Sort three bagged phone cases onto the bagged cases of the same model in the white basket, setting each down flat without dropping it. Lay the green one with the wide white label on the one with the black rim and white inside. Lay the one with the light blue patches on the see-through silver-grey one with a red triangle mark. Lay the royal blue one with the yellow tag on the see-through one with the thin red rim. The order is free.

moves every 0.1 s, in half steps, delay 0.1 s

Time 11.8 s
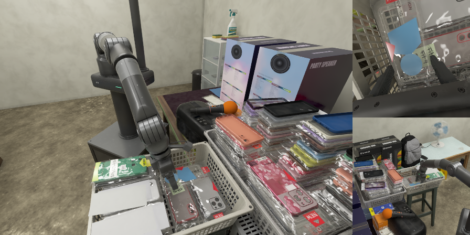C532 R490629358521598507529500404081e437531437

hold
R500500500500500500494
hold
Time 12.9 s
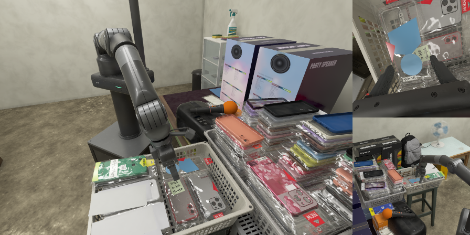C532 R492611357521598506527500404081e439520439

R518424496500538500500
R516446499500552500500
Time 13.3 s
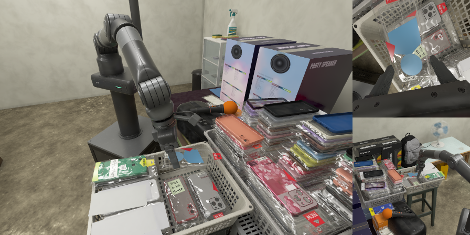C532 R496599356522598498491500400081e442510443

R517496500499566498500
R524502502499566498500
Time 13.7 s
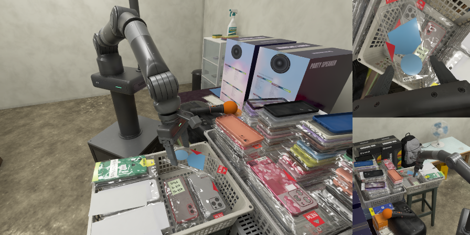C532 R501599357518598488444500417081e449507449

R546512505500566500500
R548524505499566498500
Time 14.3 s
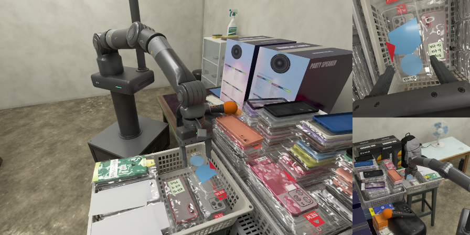C532 R513612358507598480406500466081e461526453

R509564501500510500500
R502546499
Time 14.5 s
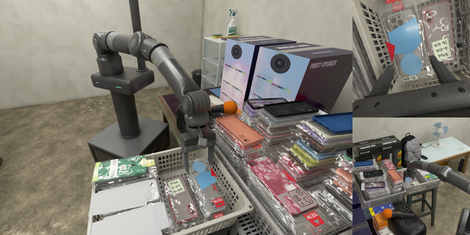C532 R514620358506598480404499471081e460533452

R503530501
R500514500
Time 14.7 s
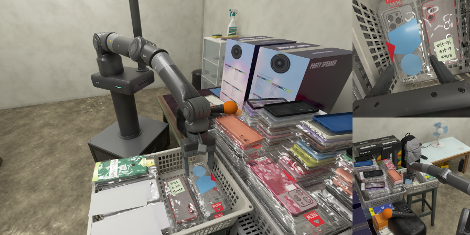C532 R515623358506598480404500470081e460536452

R500504500
hold
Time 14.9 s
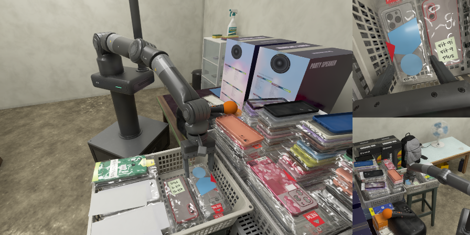C532 R515623358506598480404500470081e460537452

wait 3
R500506500
R500514500
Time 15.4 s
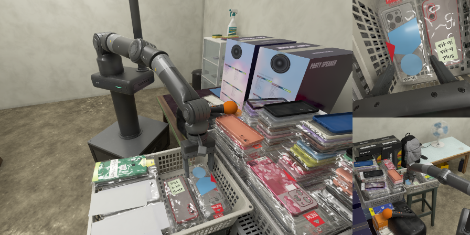C532 R515623358506598480405500470081e460537452

R500522500
R501522502
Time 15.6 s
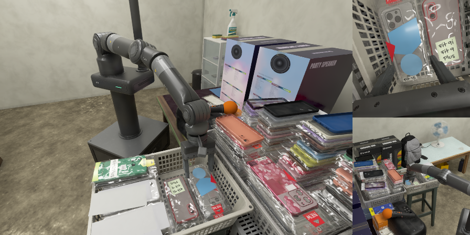C532 R515626358506598480405500470081e459539451

R500518500
R502512499499500498510
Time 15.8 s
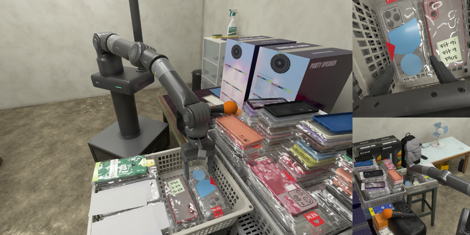C532 R515628358506598480405500470081e459541451

R500508500500500500504
hold
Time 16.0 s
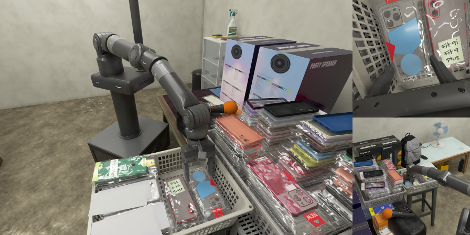C532 R515629358506598479405500470081e459542451

hold
hold
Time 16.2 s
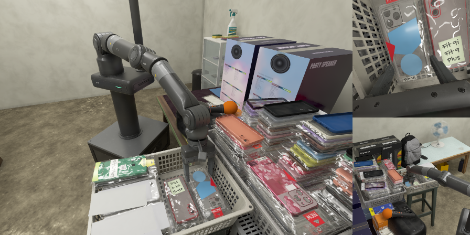C532 R515629358506598480405500470085e459543451

hold
hold
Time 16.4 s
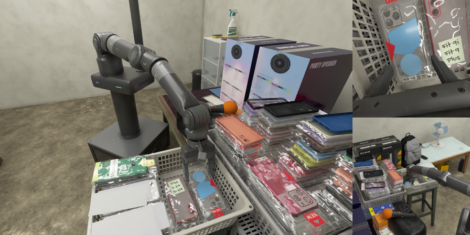C532 R515629358506598479405500470085e459543451

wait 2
R498490501
R497476503
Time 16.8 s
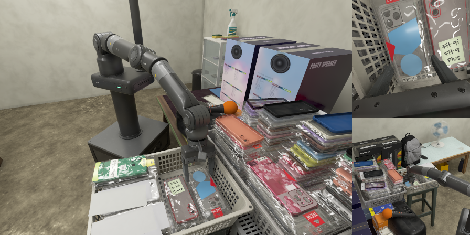C532 R515628358506598479405500470085e459541451

R494454506
R491436510
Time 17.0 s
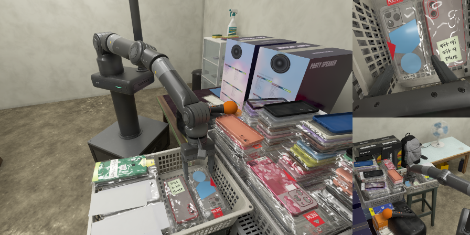C532 R514622359506598479405500470085e461535452

R489418512
R489408517500498500504e512406528
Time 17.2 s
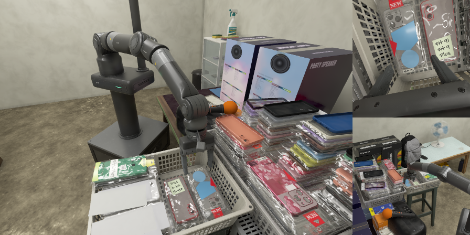C532 R513616360506598479405500470085e462525454

R491398524500492500500e510398535
R495390534500484500500
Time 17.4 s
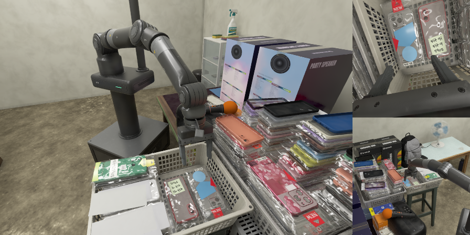C532 R512605363507598479405500468085e463514458

R495384542500480500500
R501384551501476502500
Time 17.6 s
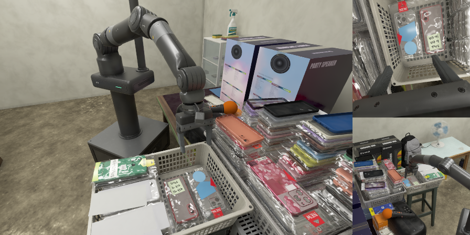C532 R512593367509597480408500461089e462502463

R510388558498470501500
R522396569497466499500
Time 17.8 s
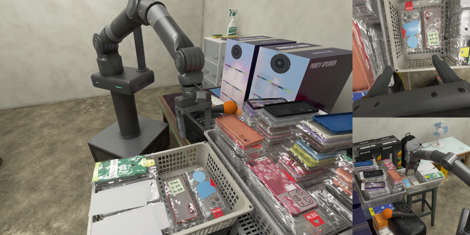C532 R513581373511597480413500451089e460490468

R536410581492462496500e485408567
R553428592489458491500e486416568
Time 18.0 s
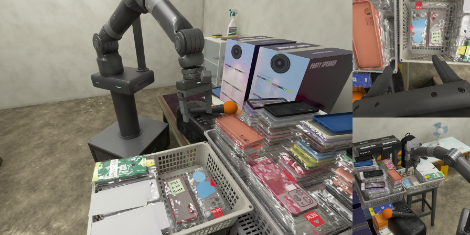C532 R517571381516597479421500439089e459480475

R568448599487456487500e484428563
R579466600487456486500
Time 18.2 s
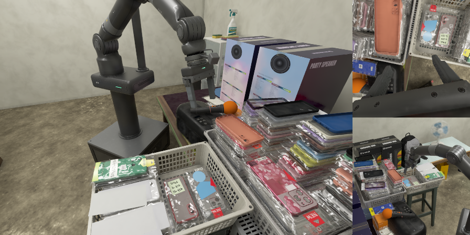C532 R526564395526594478435500424089e457472482

R588480603488456485500
R590484600491456486500
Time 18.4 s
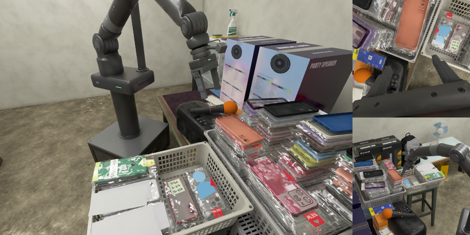C532 R533562403533592478445500417089e455467486

R595488598496454489500
R598492595497454491500
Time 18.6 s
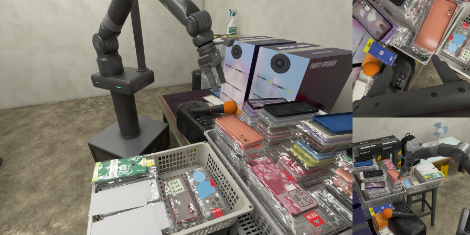C532 R546561416541590484464500407089e454466488

R600496592498454494500e520518504
R603498591499452498500e532530502
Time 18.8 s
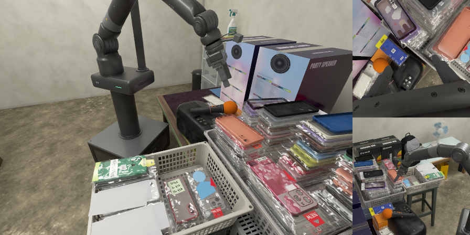C532 R554560424545589488476499403089e456467488

R605504589503452501500e545548495
R604508580501454502500
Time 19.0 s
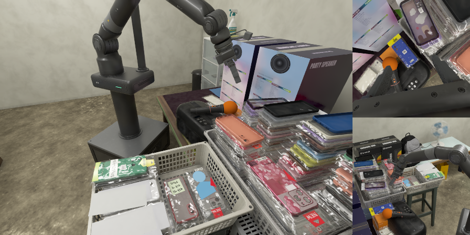C532 R565561433545589497494500400089e461472488

R600528569499458504500
R589550556499464504500
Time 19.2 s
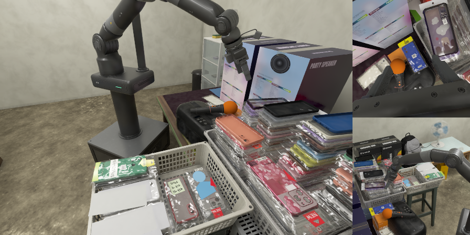C532 R576563441544590504510499401089e468480487

R573576538501472502500
R557592518500480500500
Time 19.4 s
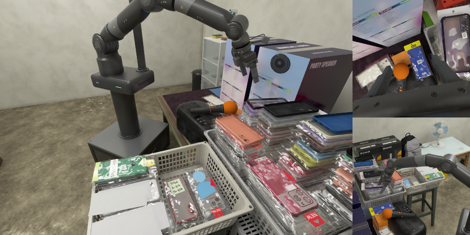C532 R586573446542590510523500403089e474491486

R541604503500488500500
R530604496500492500500
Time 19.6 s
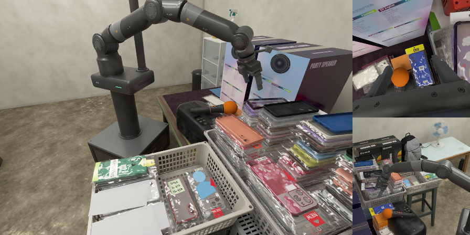C532 R590584446541591511527500404089e478503484

R521598493
R517592494499498498500
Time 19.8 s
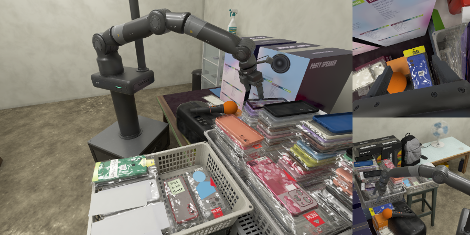C532 R592595445541591512528500404089e481514482

R511578494
R504566492
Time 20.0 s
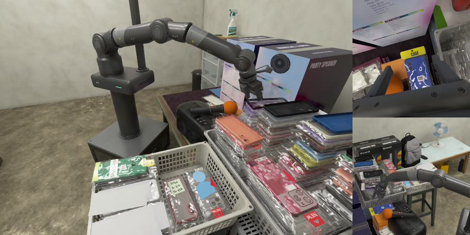C532 R593602445541590512529500404089e482521481

R502544493
R501530497500500500500
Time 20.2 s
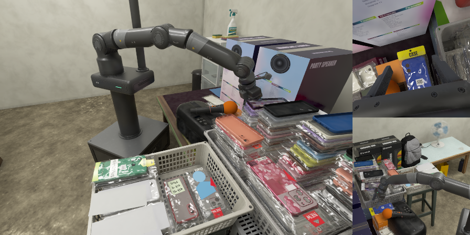C532 R593607444541590512528500404089e483526481

R500512500
hold
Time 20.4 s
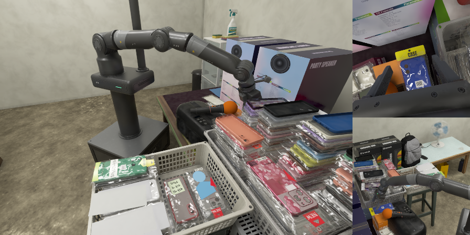C532 R593609444541590512529500404089e483528481

hold
R500500500
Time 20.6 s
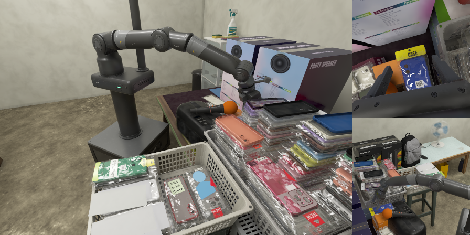C532 R593609444541590512528500404089e483527481

hold
R501506502501500497500
R503516501502500495500
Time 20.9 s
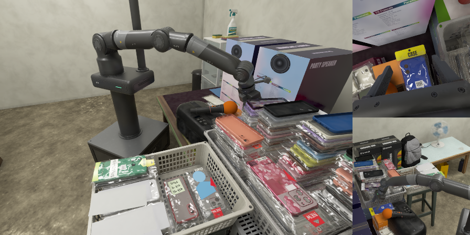C532 R593609444542590512528500404089e483527481

R503530503503498490500
R506540506504498488500
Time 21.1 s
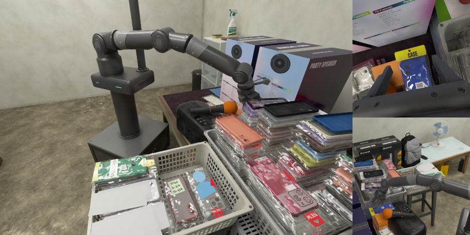C532 R593612444545588514529500404089e482528479

R504542505503498490500
R503540503502500495486
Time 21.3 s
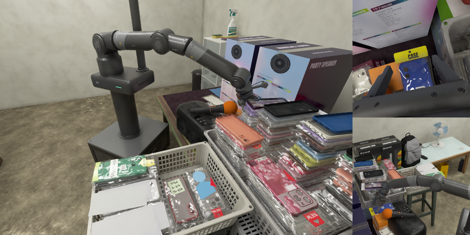C532 R594617445548587515530500404089e482531478

R504526501
R503514501
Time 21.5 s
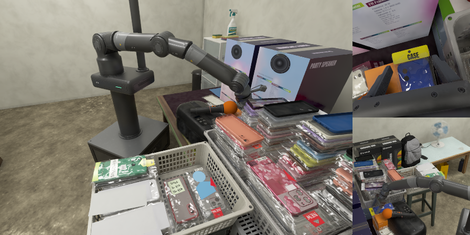C532 R594620445549586516529501404089e482534478

hold
hold
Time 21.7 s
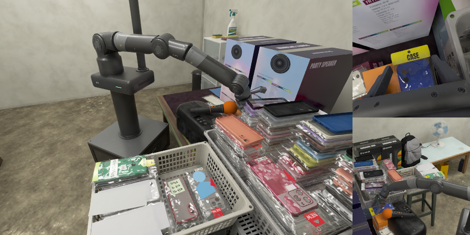C532 R594621445549586515529501404080e482535478

R500500500
hold
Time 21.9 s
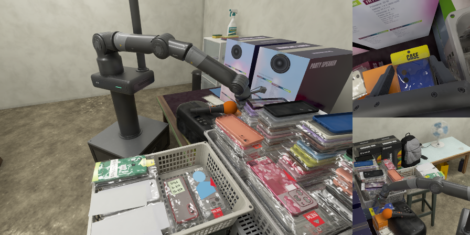C532 R594621445549586515529501404080e482535478

R500500500500500500494
hold
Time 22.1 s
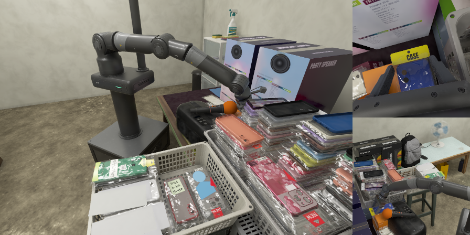C532 R595621445549586515529501404079e482535478

hold
R500490500
R499476498
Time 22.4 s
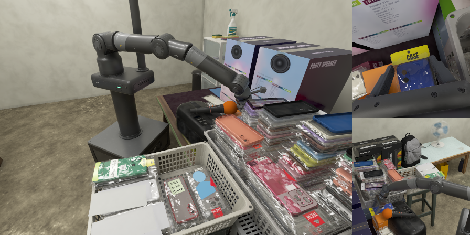C532 R594620445549586515529501404079e482534478

R501452497
R501434496e500450506
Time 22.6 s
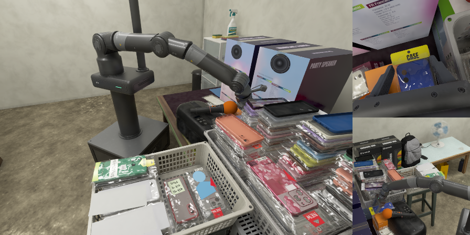C532 R595614445549586515529501404079e481531478

R501420496
R499414498
